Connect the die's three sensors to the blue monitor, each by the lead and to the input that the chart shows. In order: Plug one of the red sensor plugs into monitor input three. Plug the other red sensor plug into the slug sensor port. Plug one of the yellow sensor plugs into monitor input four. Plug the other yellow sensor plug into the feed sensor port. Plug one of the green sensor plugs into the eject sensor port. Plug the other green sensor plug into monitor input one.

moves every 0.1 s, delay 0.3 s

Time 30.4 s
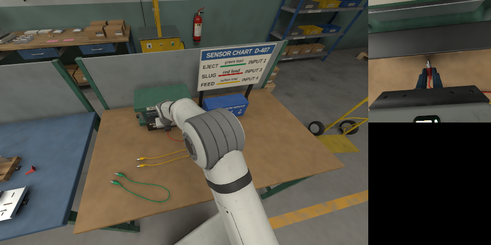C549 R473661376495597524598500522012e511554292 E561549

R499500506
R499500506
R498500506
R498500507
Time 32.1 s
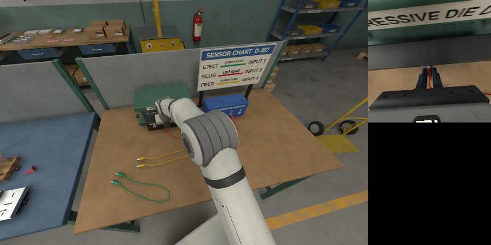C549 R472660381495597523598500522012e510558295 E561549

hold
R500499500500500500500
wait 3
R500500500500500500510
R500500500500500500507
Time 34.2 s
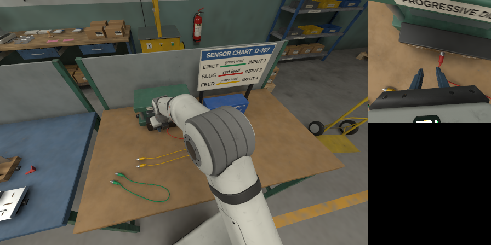C549 R466651368487597521584500554032e511546284 E561549

R482500475500480501500
R482500475500480501500
R481500474500480500500
R481500474500480500500
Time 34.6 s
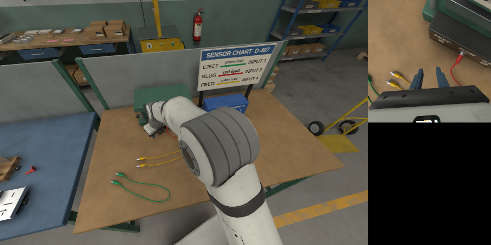C549 R458650358482597516565500576032e509543280 E561549

R482501474500480500500
R483503475500480501500
R483506475500480501500
R483510476500480500500
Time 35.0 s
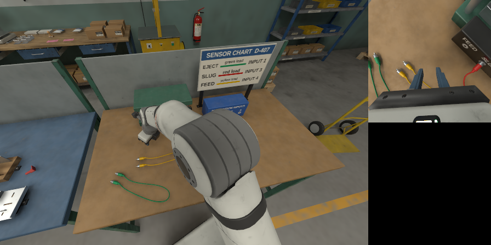C549 R451651347477597511542500591032e507541277 E561549

R485515478500480500500
R489519483500480500500
R493521489500480501500
R496516494500486501500
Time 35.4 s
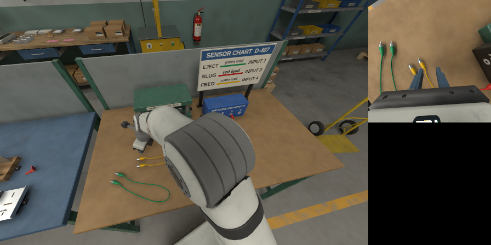C549 R444654337475597504515500599032e503542275 E561549

R498508498
R500502499500499500500
hold
hold
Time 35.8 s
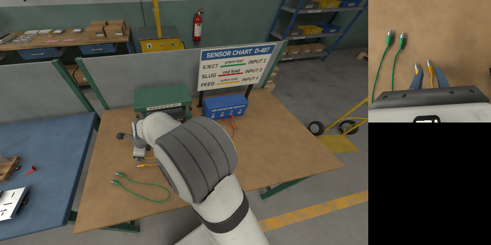C549 R441661333474597498492500600032e501545277 E561549

hold
R501503501500496500493
R502508502500491500500
R502514502500489500500
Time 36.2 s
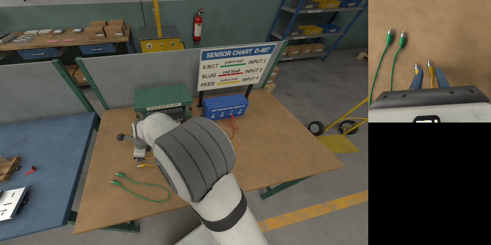C549 R441661333474597498492500600032e501545277 E561549

R501516501500491500500
R500514500500495500500
R500511501
hold
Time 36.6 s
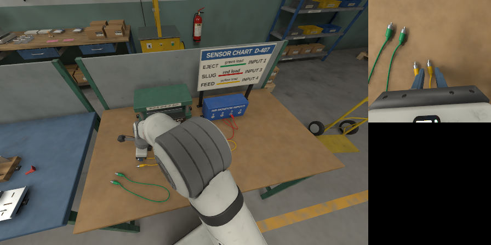C549 R442665333474597495481500598025e500549280 E561549

R501502500
hold
R500500499500500500475
hold
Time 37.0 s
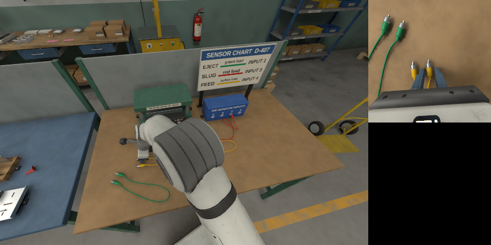C549 R442669334475597494478500598025e499550281 E561549

hold
hold
hold
hold
hold
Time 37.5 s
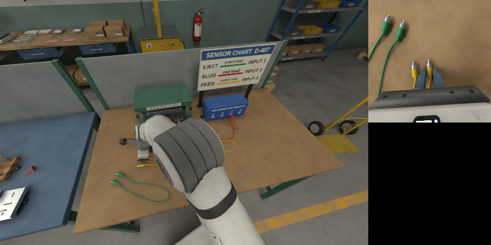C549 R442669334475597494478500598013e499550281 E561549

hold
R502491501500502500500
R506482503500506500500
R520476508500510500500
R536478513500513500500
R548486518500514500500
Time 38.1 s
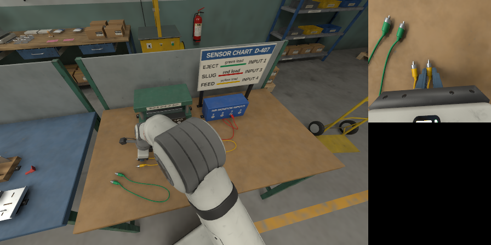C549 R443665334474597495481500598013e501548280 E561549

R553493520500515499500
R555497521500515499500
R555497521500515499500
R556497521500514499500
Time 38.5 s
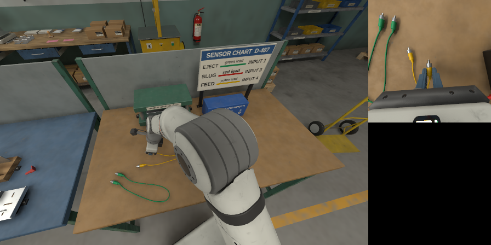C549 R460659340474597500500500600013e511542280 E561549

R555497521500514499500
R555497521500515500500
R555497520500515500500
R555497520500515499500
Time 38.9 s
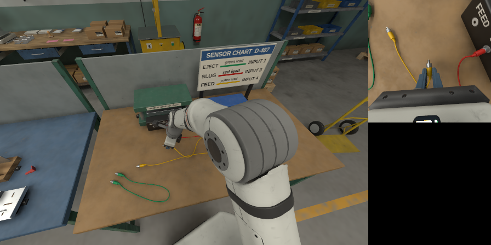C549 R482658349475597505520500598013e522539281 E561549

R555497520500514499500
R555497521500514499500
R556497520500515500500
R555497520500515500500
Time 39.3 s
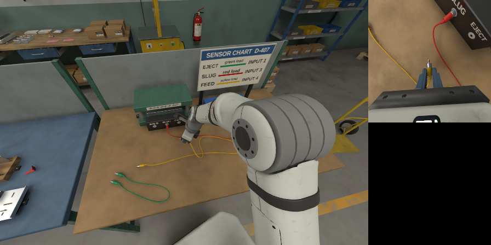C549 R504657357477597510540500592013e532538283 E561549

R555497520500514499500
R555497521500514499500
R556497521500515499500
R556497520500515500500
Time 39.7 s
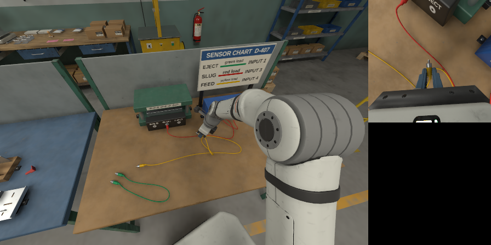C549 R526656365479597514558501582013e542539286 E561549

R556496520500515500500
R555497520500515499500
R555497520500514499500
R555497520500514499500
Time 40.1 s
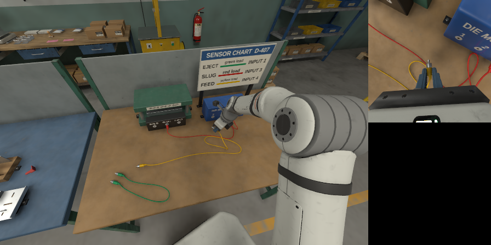C549 R549654374483597518573501568013e552542289 E561549

R555497520500515500500
R555497520500515500500
R554499521500514500500
R547506527500514499500
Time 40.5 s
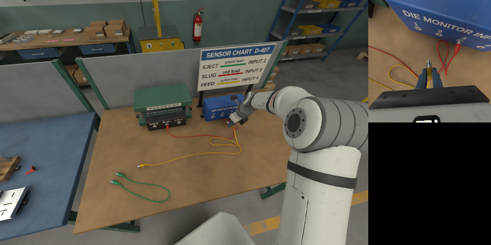C549 R571653382487597520586501552013e562547293 E561549

R537514533500515499500
R520519533500514499500
R507519528501512500500
R499512518501508500500
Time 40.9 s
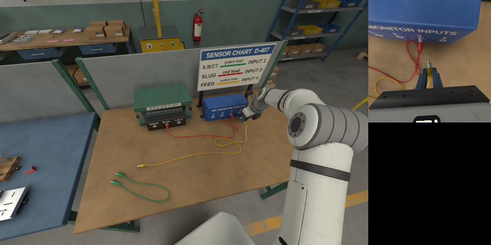C549 R590655393492597522594501533013e570558299 E561549

R498505509
hold
hold
R499499500
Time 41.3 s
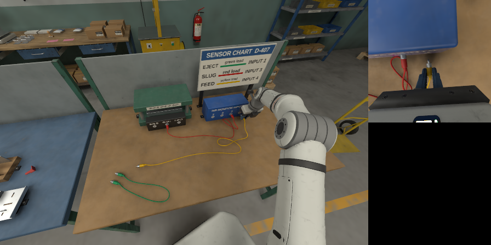C549 R592661401495597523598500522013e571568304 E561549

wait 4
R499499502
R498499504
R498499505
R498499505501500500500
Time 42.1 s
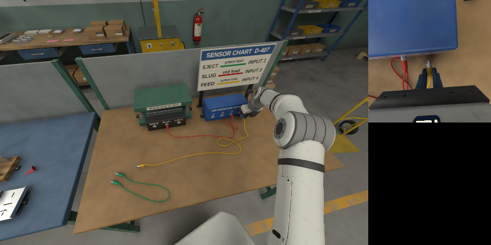C549 R591661401494597523598500522013e571568305 E561549

R499499506
R498499506
R498500506
R498499506
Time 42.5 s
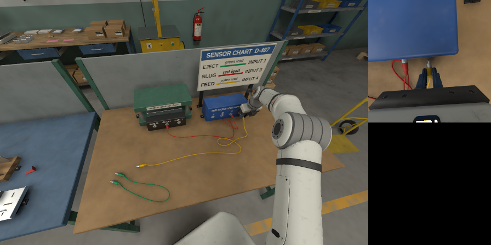C549 R591660403494597524598500522013e571569306 E561549

R498499506
R497499508
R497499509501499500500
R497499510
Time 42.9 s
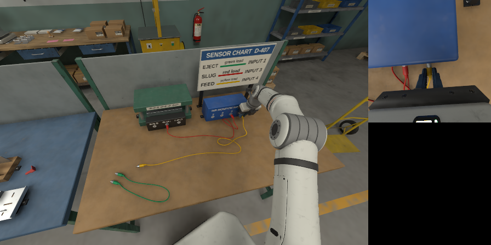C549 R590660405495597523598500521013e570572307 E561549

R496499511
R496499510
R499500501501500500500
hold
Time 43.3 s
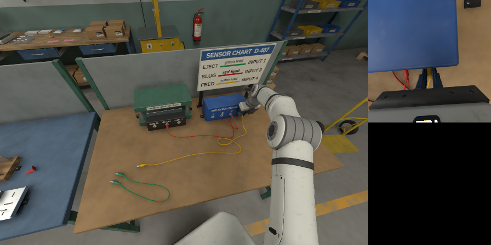C549 R590660407495597522598500522013e570575308 E561549

hold
hold
hold
hold
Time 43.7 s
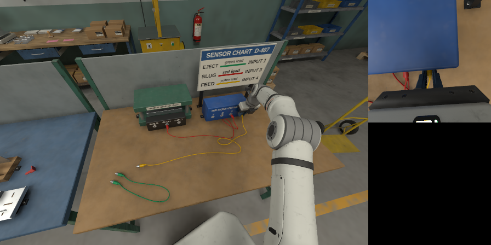C549 R590660407495597523598500522013e570574308 E561549

R499499499501500500500
R500499498
R500499497
hold
R500498497500499500500
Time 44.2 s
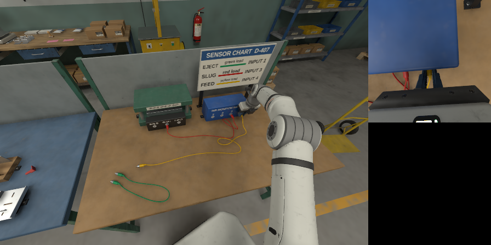C549 R590660406495597524598500521013e570573307 E561549

hold
hold
R500499499500500500500
hold
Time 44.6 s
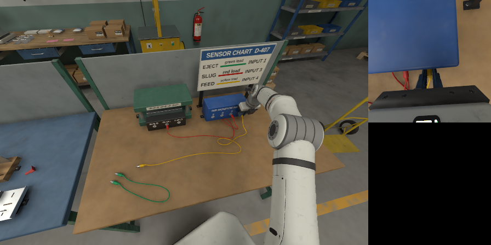C549 R590660406495597524598499522013e570572307 E561549

hold
hold
R500499499500500500510
R500499499500500500507
hold
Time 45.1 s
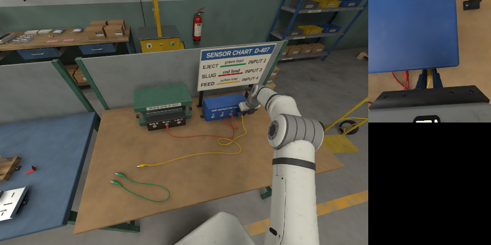C549 R590661406495597524598499522013e570572307 E561549

hold
R500497499500500500513
R499488495499499500500
R493480489499496500500
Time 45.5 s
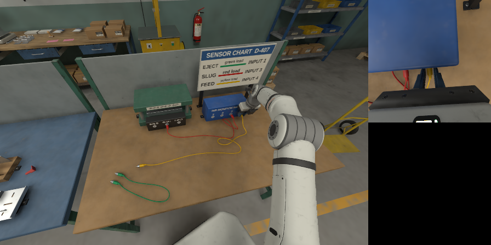C549 R590660406495597524598499522020e570572307 E561549

R480476481500491500500
R465479476500487500500
R454487473500485500500
R449495473500485500500
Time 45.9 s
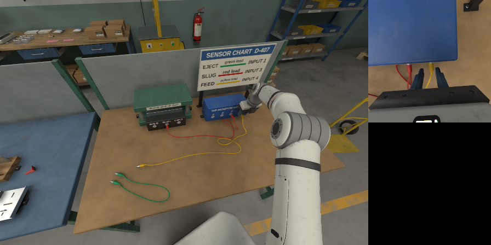C549 R587654402494597524596500527033e568565304 E561549

R448499472500485501500
R447499472500485501500
R448500472500485500500
R448500473499485500500
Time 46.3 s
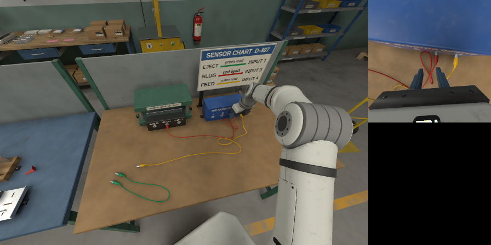C549 R568651391489597522588499547033e560551296 E561549

R448500472499485500500
R447500472500485501500
R447499472500485501500
R447499472500485500500
